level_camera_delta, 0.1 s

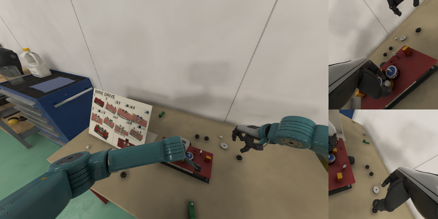R 328 436 316, 0 100 0, -11 0 99, 27, tips 15 18 124, 15 76 125, 7 43 74. L 83 512 303, 0 100 0, -40 0 -91, 13, tips 15 -27 124, 15 -66 125, 7 -43 74. Base. Camera 601, 0 61 79, 100 0 0

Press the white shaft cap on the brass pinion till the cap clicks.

R500500500500500500501t500499500i500500500m500500500 L500503500500500500501t500500500i500500500m500500500
